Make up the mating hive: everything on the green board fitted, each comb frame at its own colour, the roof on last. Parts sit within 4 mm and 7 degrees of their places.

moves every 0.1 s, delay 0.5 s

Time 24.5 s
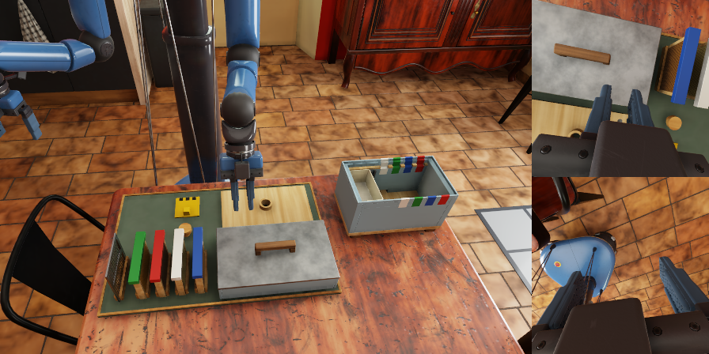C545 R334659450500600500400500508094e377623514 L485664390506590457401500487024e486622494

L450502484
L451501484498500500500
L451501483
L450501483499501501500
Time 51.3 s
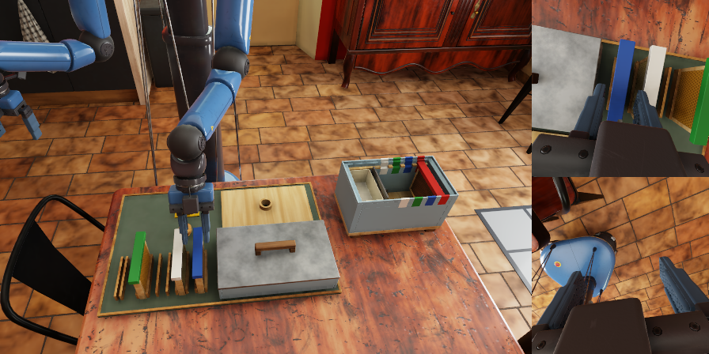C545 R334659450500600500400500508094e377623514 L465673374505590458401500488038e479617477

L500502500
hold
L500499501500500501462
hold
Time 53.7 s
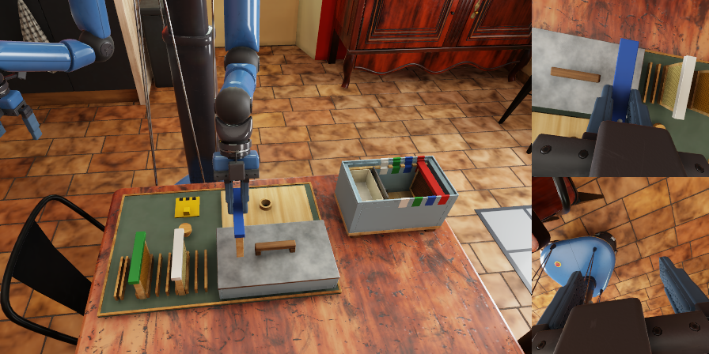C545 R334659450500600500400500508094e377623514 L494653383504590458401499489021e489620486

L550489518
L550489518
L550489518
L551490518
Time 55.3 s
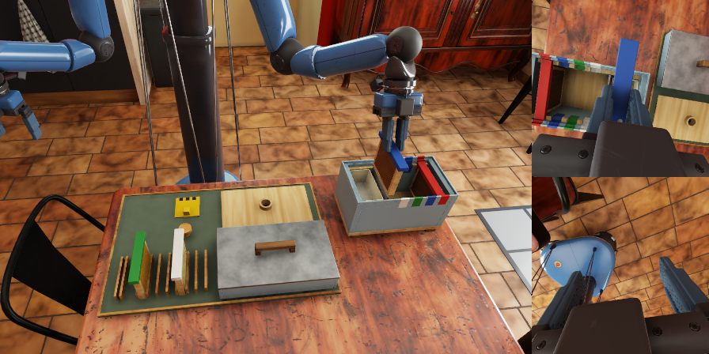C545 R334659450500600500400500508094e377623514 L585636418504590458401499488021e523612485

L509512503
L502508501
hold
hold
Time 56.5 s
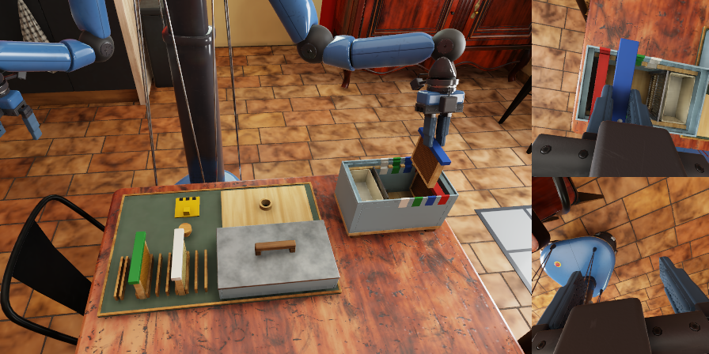C545 R334659450500600500400500508094e377623514 L609643427505591458401500488021e535605486

L500531500
L500523500
L500514501
L500509501
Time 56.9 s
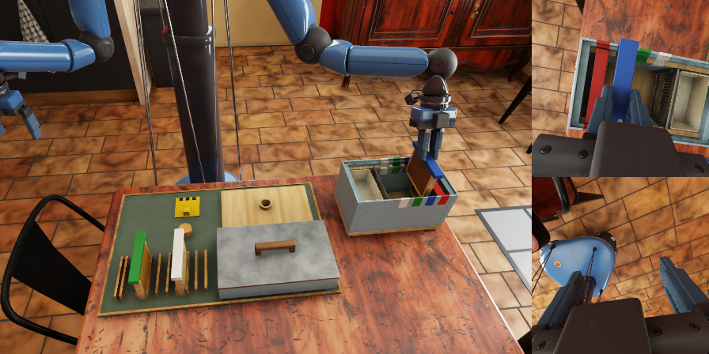C545 R334659450500600500400500508094e377623514 L609657427505591458401499488021e534606487

L500508500
L500507500
L500507500
L500506500
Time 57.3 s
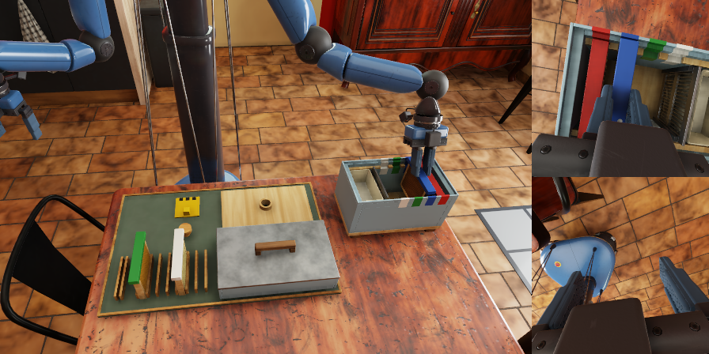C545 R334659450500600500400500508094e377623514 L609669427505591458401500488021e534606486

hold
hold
hold
L499500500500500500510
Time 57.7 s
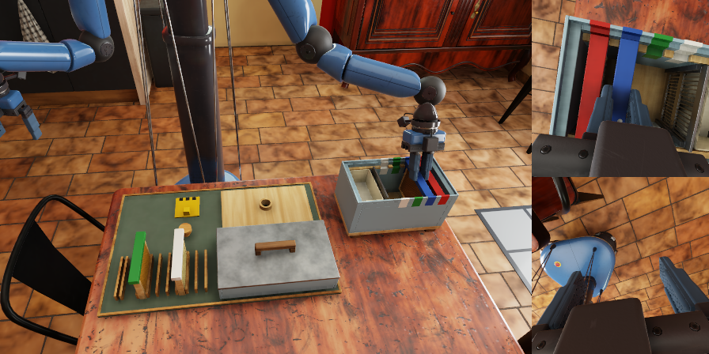C545 R334659450500600500400500508094e377623514 L609672427505591458401500488021e535606486

L499500500500500500504
L500495500
L500486501
L497477500500500500517
L492473498
L481476494
L465485489
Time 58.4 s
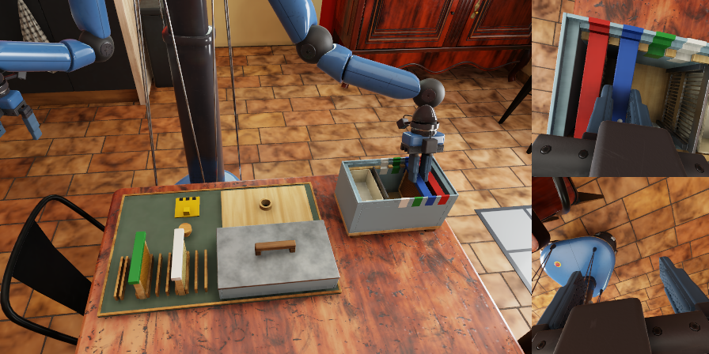C545 R334659450500600500400500508094e377623514 L609673427505591458401500488021e535606486

L453493486
L448497484
L447498484
L447498484
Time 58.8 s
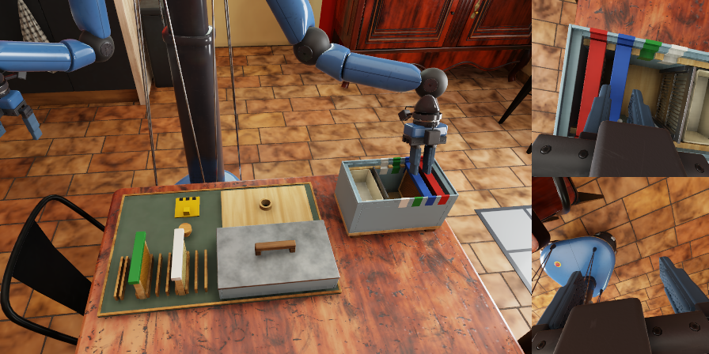C545 R334659450500600500400500508094e377623514 L606663426505590458401500488025e530609487

L447499484
L447500484
L447500484
L448500484
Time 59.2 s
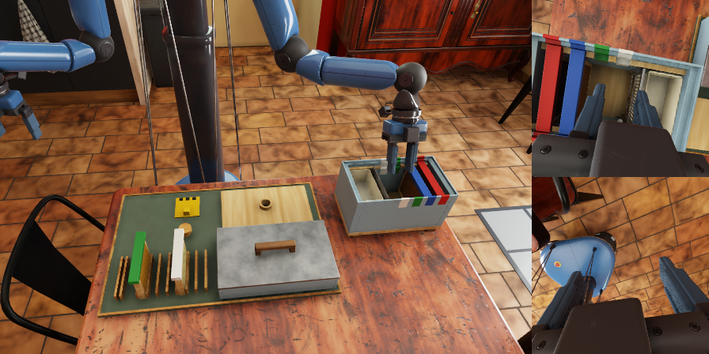C545 R334659450500600500400500508094e377623514 L585660420505591458401500488038e515616489

L448500484
L447501484
L447502484
L448502484
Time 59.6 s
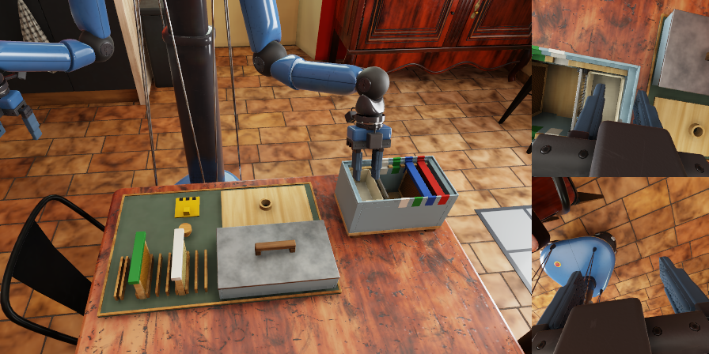C545 R334659450500600500400500508094e377623514 L561659412505591458401500488038e502620493

L448502484
L448502484
L447503484
L447503484
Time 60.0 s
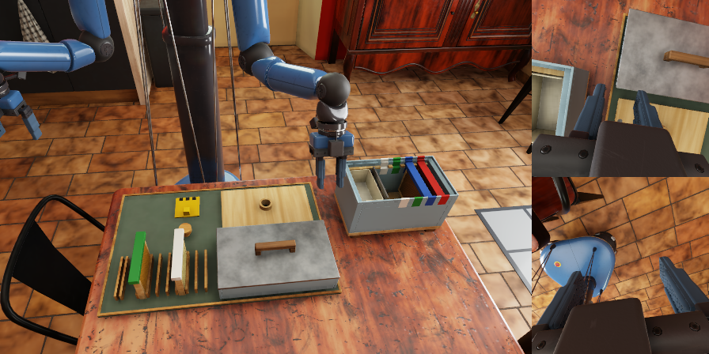C545 R334659450500600500400500508094e377623514 L538660405505591458401500488038e494622497

L448503484
L448504484
L448505484
L447505484
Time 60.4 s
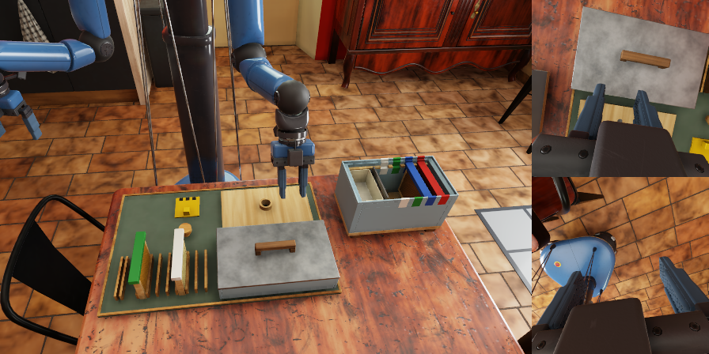C545 R334659450500600500400500508094e377623514 L515661397505591458401500488038e490622497

L448505484
L448505485
L448505484
L448506484
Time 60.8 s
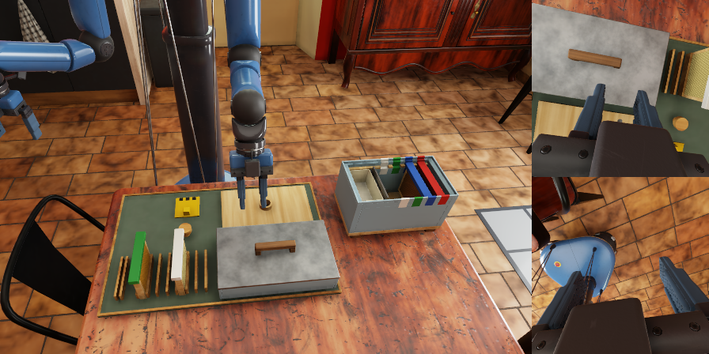C545 R334659450500600500400500508094e377623514 L491662390505591458401500488038e486621492

L448507485
L448507485
L450508485
L455508486
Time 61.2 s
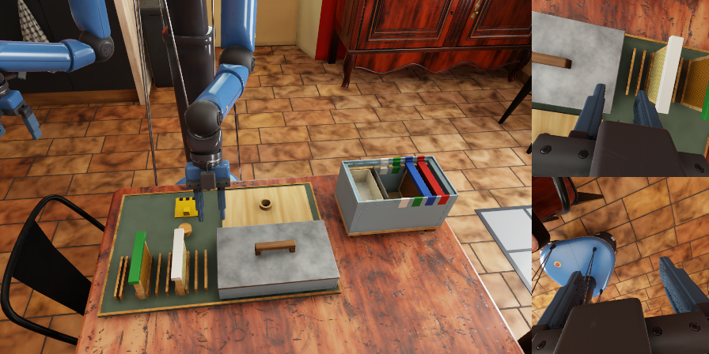C545 R334659450500600500400500508094e377623514 L467665382505591458401500488038e480619483

L465509489
L478510494
L489508497
L497503499
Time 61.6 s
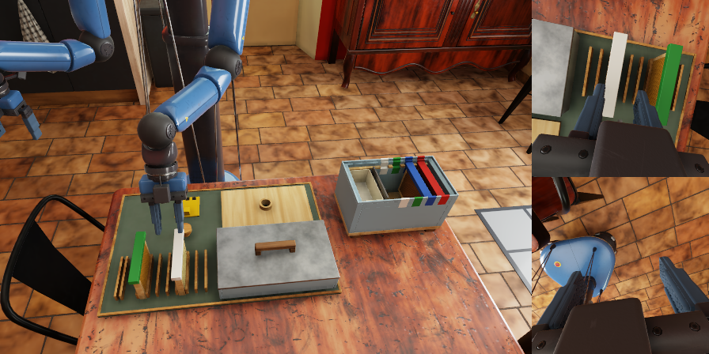C545 R334659450500600500400500508094e377623514 L444668375505591458401500488038e470613472

hold
hold
hold
L500508496
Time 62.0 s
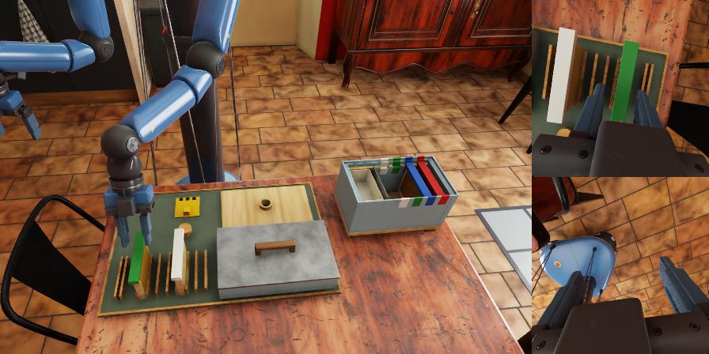C545 R334660450500600500400500508094e377623514 L431673371505591458401500488038e464608465

L501516493
L501517494
L501515497
L501509500
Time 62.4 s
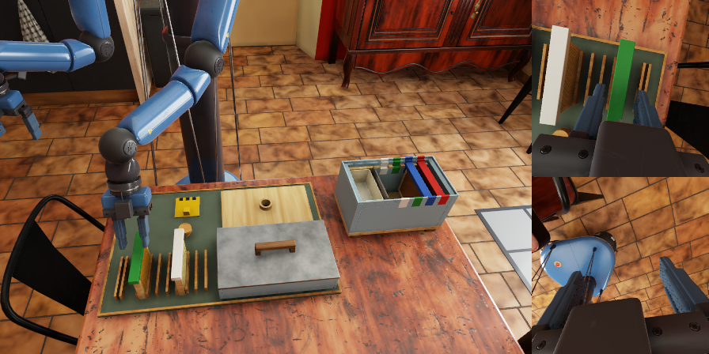C545 R334659450500600500400500508094e377623514 L430673370505591458401500488038e464608465

hold
hold
L500499500500500500462
hold
